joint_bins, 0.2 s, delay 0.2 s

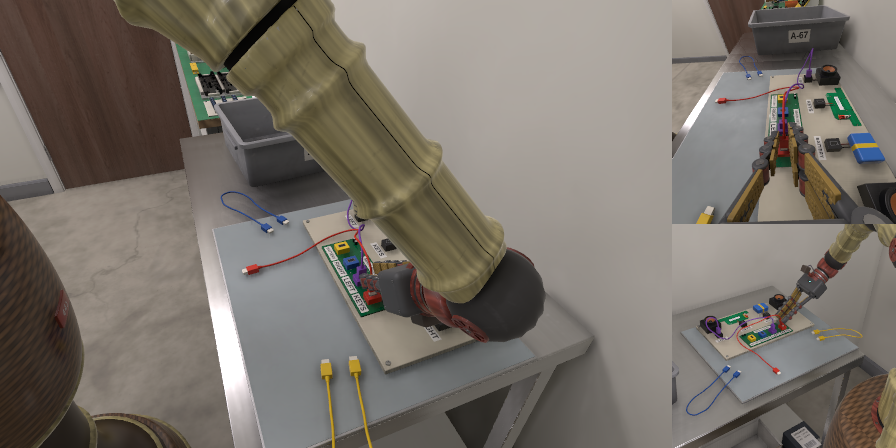R joints 30 60 19 60 44 77 36, 662 -147 72, 0 78 -63, 100 0 -1, 14. Torso joints 243. Camera 442 -543 507, 29 75 -59, 93 -36 0

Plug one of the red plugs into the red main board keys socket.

128 129 128 128 127 126 128 0 128
